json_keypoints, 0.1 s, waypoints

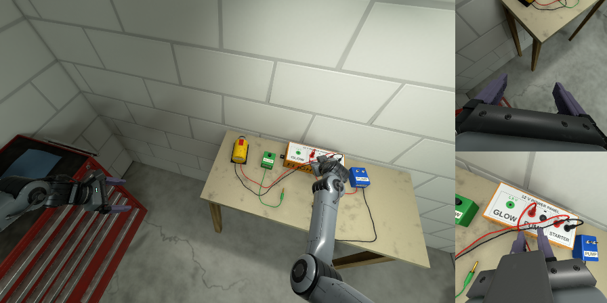R 578 -527 133, 58 -30 -76, -7 -95 32, 26. L 588 277 230, 16 -54 -82, -98 -16 -9, 94. Base. Camera 229 -18 920, 54 -14 -83, -25 -97 0
{"right": {"points": [508.6, -491.7, 224.3, 579.5, -505.4, 125.7, 576.5, -549.2, 140.5]}, "left": {"points": [568.9, 341.9, 329.4, 532.3, 267.6, 225.5, 644.4, 286.2, 235.3]}, "base": [0.0, 0.0, 0.000]}

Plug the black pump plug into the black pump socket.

{"right": {"points": [473.0, -475.3, 228.7, 539.9, -491.0, 127.7, 548.6, -530.6, 150.2]}, "left": {"points": [568.6, 341.8, 329.1, 532.0, 267.5, 225.2, 644.1, 286.1, 235.0]}, "base": [0.0, -0.1, 0.000]}
